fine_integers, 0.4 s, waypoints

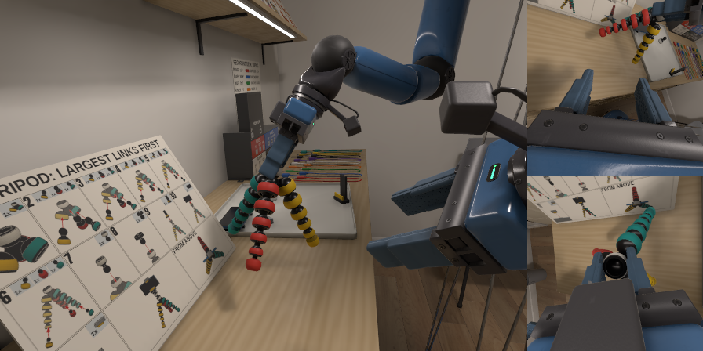R 560 46 1026, 56 17 -81, -16 -94 -31, 33. L 450 303 1024, 43 -75 -50, -62 -65 43, 60. Base. Camera 589 592 1167, -3 -96 -26, -100 5 -8
55985,4631,102573,-27432,3623,-8164,3287,45045,30328,102414,21654,-5742,9139,5968,0,0,0

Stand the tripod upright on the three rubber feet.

56986,14222,99031,-28742,3149,-6224,0,44948,30363,102440,21638,-5744,9151,5968,-14,11,3
